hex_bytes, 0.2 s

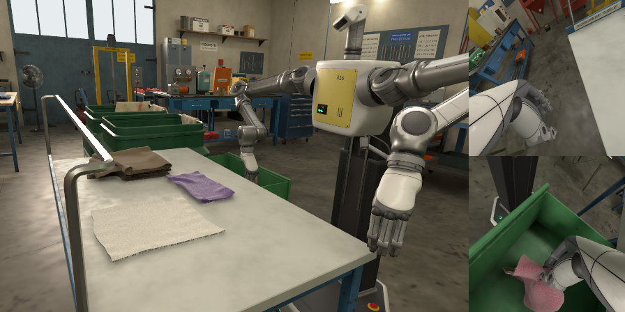R 80 507 1428, -27 87 41, 48 49 -73, 0, tips 18 47 133, 21 63 136, 5 61 135, -11 55 131. L 308 315 555, 9 98 15, 53 -17 83, 31, tips 15 -27 134, 25 -74 136, 7 -75 136, -11 -75 132. Base. Camera 1236, 1 26 96, 100 -4 0

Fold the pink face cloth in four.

7F48257F38117F7806FFF800800800800800800800800800800800800800800800800800800B38800800800800800800800800800800800800800800800
